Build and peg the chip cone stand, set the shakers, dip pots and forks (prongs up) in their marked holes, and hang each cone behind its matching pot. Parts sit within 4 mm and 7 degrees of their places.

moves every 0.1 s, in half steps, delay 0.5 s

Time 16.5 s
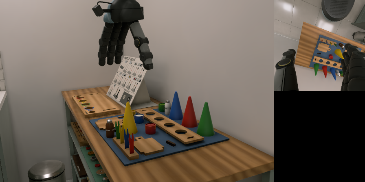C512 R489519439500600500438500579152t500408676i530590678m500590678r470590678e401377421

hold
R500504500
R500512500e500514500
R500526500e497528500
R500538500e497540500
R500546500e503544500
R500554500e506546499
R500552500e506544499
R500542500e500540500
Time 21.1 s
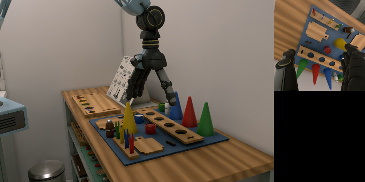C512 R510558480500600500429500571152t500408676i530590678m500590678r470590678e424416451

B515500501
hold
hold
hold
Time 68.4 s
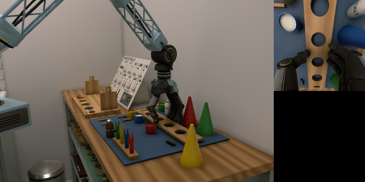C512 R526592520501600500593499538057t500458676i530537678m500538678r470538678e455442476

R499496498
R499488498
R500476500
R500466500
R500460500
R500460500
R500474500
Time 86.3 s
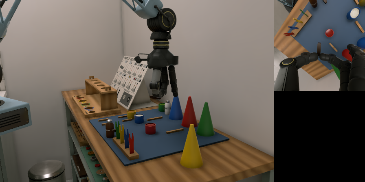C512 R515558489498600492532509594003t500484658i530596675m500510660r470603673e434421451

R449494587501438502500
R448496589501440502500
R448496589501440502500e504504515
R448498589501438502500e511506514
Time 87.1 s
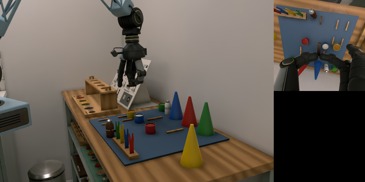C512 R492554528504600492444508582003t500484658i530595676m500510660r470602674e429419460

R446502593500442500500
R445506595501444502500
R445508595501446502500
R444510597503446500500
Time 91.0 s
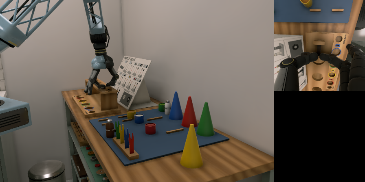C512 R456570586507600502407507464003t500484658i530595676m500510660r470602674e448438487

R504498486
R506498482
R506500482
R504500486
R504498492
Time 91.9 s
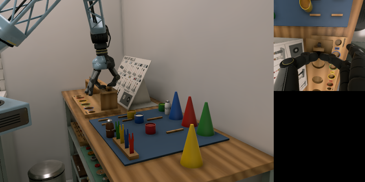C512 R458570582507600502407507464003t500484658i530595676m500510660r470602674e448436483

hold
hold
hold
hold
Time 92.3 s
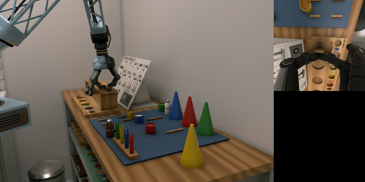C512 R457570582507600502407507464003t500484658i530595676m500510660r470602674e448437484

Rt500506497m500491495r500503498
R500498497t500499500m500499500r500501500
Rm500501500
Rt500499500
Rt500498500m500502500
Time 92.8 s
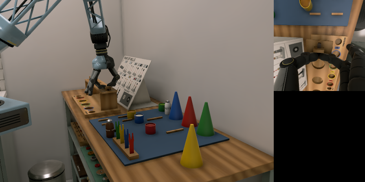C512 R457570583507600502407507464003t500484658i530595676m500510660r470602674e448437485

Rt500496500i500513493m500506500r500510493
R500500500t500494500i500517491m500508500r500512492
Rt500496500i500521488r500512492
Rt500498500i500514491r500512491
R498496501t500501500i500512491m500501500r500509493
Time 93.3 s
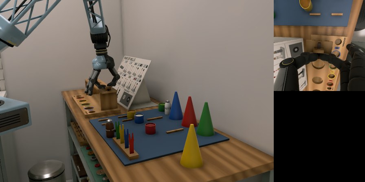C512 R457570583507600502407507464004t500483658i530595676m500511660r470602674e448437485

R495480509500502500500t500498500i500508493m500503500
R493462511500506500500i500506495r500505495
R503450475500518500500r500504496
R513450429500532500500
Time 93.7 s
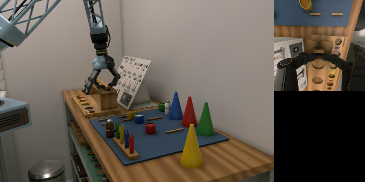C512 R457570583507600502407507464016t500479658i530616664m500518660r470616665e448437485

R520462400500544500500t500499500
R523478393500550500500e449450436
R524494395500556500500e451458444
R523500393497558500500e451462454
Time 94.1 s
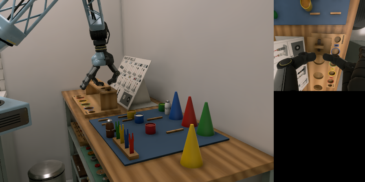C512 R456564584507600502406507468020t500478658i530623658m500521660r470622659e446435485

R521506397497558500500
R520510400498560501500
R522518401500560500500
R522524401499558498500
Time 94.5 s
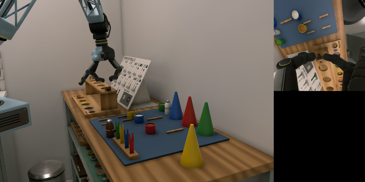C512 R461557563508600500400508501021t500477658i530624657m500521660r470625657e435424471

R521532404497558500500
R522542406497558500500
R522556411499552498500
R518566420500548500500
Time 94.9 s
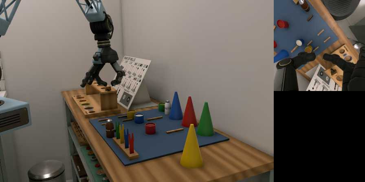C512 R466559538507600497414507550021t500477658i530624657m500521660r470625657e423415461

R513568442500538500500
R508564465499526498500
R503552485499516498500
R501538494499512498500e529518510
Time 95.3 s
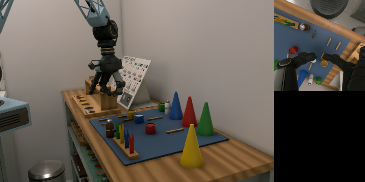C512 R471569518505600493442508581021t500477658i530624657m500521660r470625657e421414459

R500520497e517510505
hold
hold
hold
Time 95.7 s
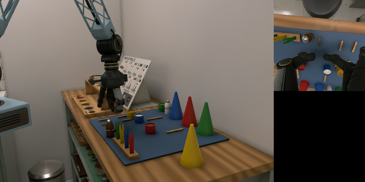C512 R473581509503600492461508592021t500477658i530624657m500521660r470625657e428418460

R498542497500498500500
R493578495500496500500
R496568498
R497534500499498498500
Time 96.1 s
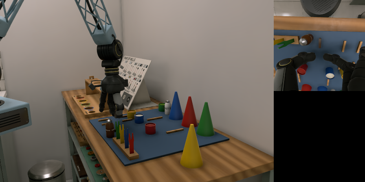C512 R473585508503600492464509593021t500477658i530624657m500521660r470625657e432420461

R496518498
R500518500
R503512500
R500506500
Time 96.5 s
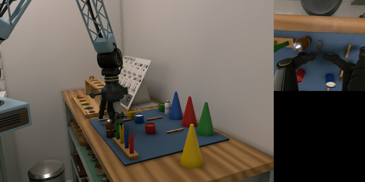C512 R472596508503600492463508592021t500477658i530624657m500521660r470625657e439426466

Rr500499501
Ri500499501
Rt500502500m500498500
Rt500505500m500494500
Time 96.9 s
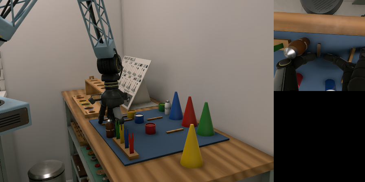C512 R472599508503600493462508592021t500477658i530625656m500521660r470625656e441427468

hold
Rt500504500m500494500
Rt500503500m500494500
Rt500503500m500494500
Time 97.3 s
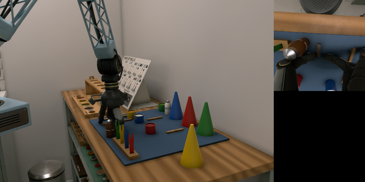C512 R472599508503600493462507592021t500477658i530625656m500521660r470625656e441427467

Rt500504500m500494500
Rt500504500m500494500
Rt500502498i500497502m500495497r500497503
Ri500494505m500495496r500494505
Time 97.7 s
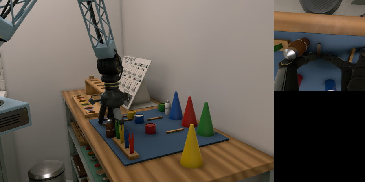C512 R472599508503600494462507592010t500482658i530625656m500515661r470625656e441427467

Ri500493506r500493506
R502496499i500495505r500493506
R502488499t500504499i500494505m500495498r500493506
R502478499t500505498i500493506m500495498r500492506
R500470500m500494497
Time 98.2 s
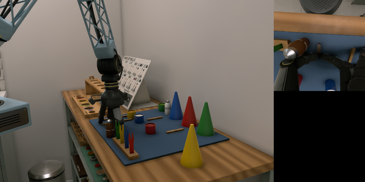C512 R472599508503600493462507592004t500483659i530625657m500511662r470625656e441427467

R500462500t500506497i500495504m500492496r500495504
R499462498r500495504
R500476500t500507497m500490495r500494504
Rt500507496i500498501r500497502
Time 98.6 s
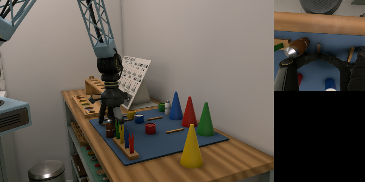C512 R472598508503600493462508592003t500483658i530619662m500509660r470619662e439426467

Rt500508496i500498502m500489494r500497501
Rt500508495i500497502m500488493r500496502
R499494498t500509495i500496503m500487493r500495503
R499472498500504500500i500497502m500486492r500495503
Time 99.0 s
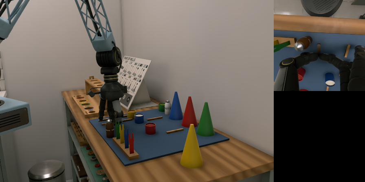C512 R472590508504600492462509592003t500484658i530614666m500510660r470612667e434422464

R497446500501508502500t500510494i500497502m500485491
R488414504501514502500r500496502
R479396512500518500500t500511493i500497502m500484490r500496502e412452475
R461398538500522500500
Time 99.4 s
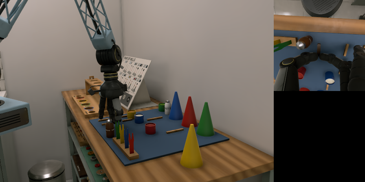C512 R472590508504600492462509592002t500484658i530611668m500510661r470607670e434422464

R448412569498526501500t500512493i500497502m500483489r500496502
R443436599500530503500i500497501m500482489r500496502
R444458613501532502500
R448474618501534502500i500497501r500497501
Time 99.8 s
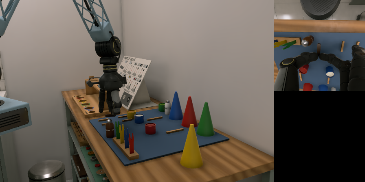C512 R470576508503600492470509595002t500484659i530608670m500509661r470602673e420414459

R451482622500536500500i500494503
R454488623500536500500e531520555
R457492623501536502500t500512492i500494503r500499501
R461494622501538502500
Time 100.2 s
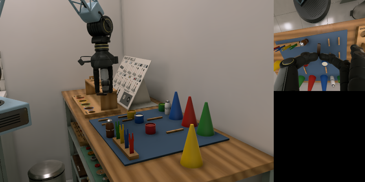C512 R460559524502600492489509599002t500484659i530604672m500510661r470598675e408409465

R463494624503538500500
R463496624503538500500i500498501
R464498623502538499500
R468500624502538499500
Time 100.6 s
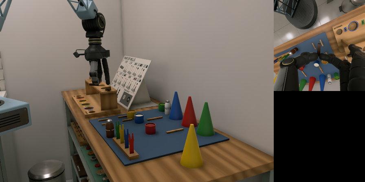C512 R449555551500600491516509598002t500484659i530599675m500509661r470595676e413413477

R470500626502538499500
R471502625502538499500e510546581
R472504626503536500500
R475506627503536500500
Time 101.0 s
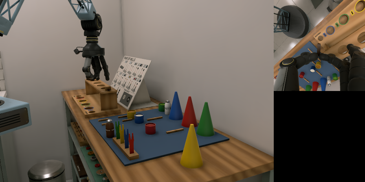C512 R441554577497600492544509589002t500484659i530596676m500509661r470595677e418420494

R476506628502534499500
R479508629503532498500
R482512629503530498500
R488518627502528499500
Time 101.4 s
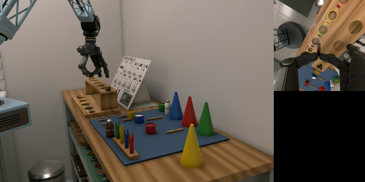C512 R434554605495600492568509573002t500484659i530595676m500509661r470594677e420430513

R491526621502524499500
R500534600502518499500
R506538572503514498500e499574554
R507540541504510499500e505548529
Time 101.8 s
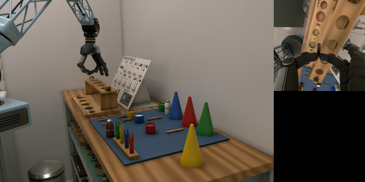C512 R430556629494600494582508556002t500484659i530595676m500509661r470594677e418440529

R506536518503506500500
R504520505
R503506500
hold
